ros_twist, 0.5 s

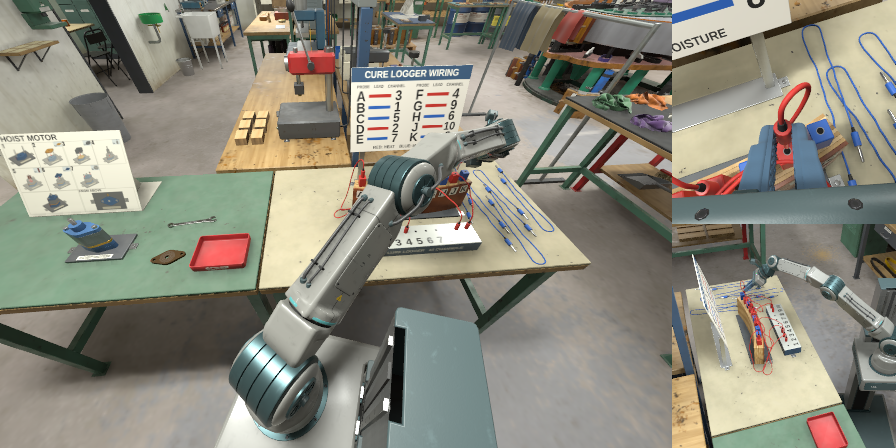R -312 -722 231, 4 -71 -70, -100 -4 -1, 12. Base. Head -77 47. Camera -59 72 681, 15 -66 -73, -97 -22 0

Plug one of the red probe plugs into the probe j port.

twist: {linear: {x: 0.003, y: 0.004, z: -0.038}, angular: {x: -0.02, y: 0.00, z: 0.00}}
gripper: {position: 0.000}
cmd_vel: {linear: {x: 0.000, y: 0.000}, angular: {z: 0.000}}
head: {pan: 0.00, tilt: 0.00}
